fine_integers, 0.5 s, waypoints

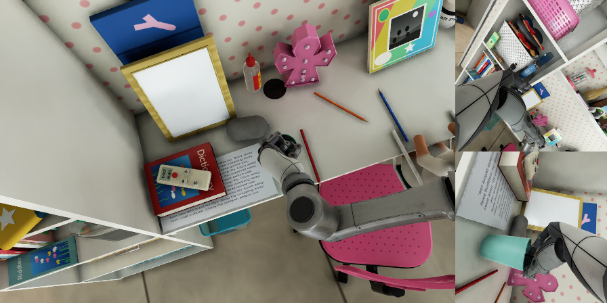R 595 -570 866, 6 -84 -54, 100 4 6, 0, tips 18 39 122, 19 61 123, 7 48 69, -11 46 61. L 587 10 1405, -17 -97 -18, -96 12 27, 104, tips 9 10 133, 25 -112 135, 7 -113 135, -11 -113 131. Camera 493 -305 1618, 27 -23 -94, -88 -46 -14
59498,-57041,86611,15934,15975,-8061,0,1769,3861,12233,1932,6086,12317,704,4818,6866,-1071,4624,6070,58670,1034,140522,13519,-12234,8058,10370,877,986,13311,2492,-11248,13484,652,-11251,13532,-1136,-11323,13129

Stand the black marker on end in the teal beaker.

59461,-56797,86848,15939,15980,-8054,217,1757,3649,12251,1915,6301,12345,703,4867,6856,-1069,4627,6062,58673,1043,140523,13508,-12235,8071,10370,877,986,13311,2493,-11248,13484,652,-11251,13532,-1136,-11323,13129
